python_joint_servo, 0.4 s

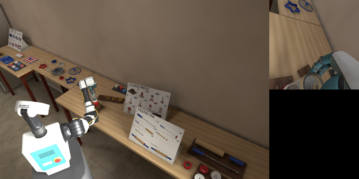R joints 45 20 84 14 -91 6, 604 -387 227, 1 0 -100, 98 -19 1, 44, tips 15 16 124, 23 75 125, 5 76 125, -10 40 58, -21 40 53. Torso joints 441. Base. Camera -851 -270 1380, 72 -27 -64, -40 -92 -6
arm.servo_j([0.777, 0.354, 1.458, 0.240, -1.590, 0.109])
arm.gripper.move(0.044)
arm.move_thumb(0.015, 0.016, 0.124)
arm.move_index(0.023, 0.075, 0.125)
arm.move_middle(0.005, 0.076, 0.125)
arm.move_ring(-0.010, 0.040, 0.058)
arm.move_little(-0.021, 0.040, 0.053)
torso.move(0.441)
base.move(0.000, 0.000, 0.000)

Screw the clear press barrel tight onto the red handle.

arm.servo_j([0.870, 0.147, 1.212, -0.426, -1.684, 0.832])
arm.gripper.move(0.030)
arm.move_thumb(0.019, 0.059, 0.109)
arm.move_index(0.021, 0.052, 0.119)
arm.move_middle(0.005, 0.052, 0.118)
arm.move_ring(-0.010, 0.041, 0.057)
arm.move_little(-0.021, 0.040, 0.052)
